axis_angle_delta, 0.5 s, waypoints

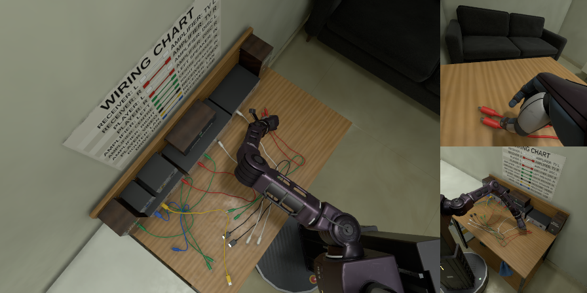R 142 -652 64, 2 -50 -86, -100 -4 0, 10, tips 12 23 105, 13 55 105, 5 36 62, -8 34 56, -18 33 50. Base. Camera 410 -252 1240, -3 -24 -97, -99 14 0

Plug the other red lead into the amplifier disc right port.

position: 1.3 -1.0 -5.3; rotation: 0.08 0.05 1.00 1.9; gripper: 2.0; thumb: 0.0 -0.7 0.0; index: -0.1 0.7 0.0; middle: 0.0 0.0 0.1; ring: 0.0 0.0 0.0; little: 0.0 0.0 0.0
base: 0.0 0.0 0.0
